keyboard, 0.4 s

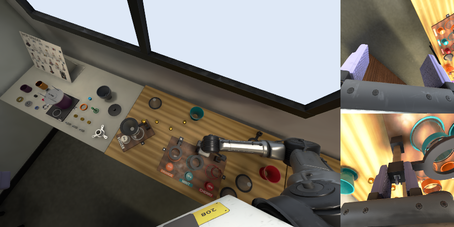R 190 800 90, -1 100 1, -42 1 -91, 25. L -438 341 -52, 0 100 0, 94 0 34, 94. Base. Head -20 69. Camera 963, 0 93 36, 100 0 0

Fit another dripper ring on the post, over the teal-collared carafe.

R> f1 l1 z14
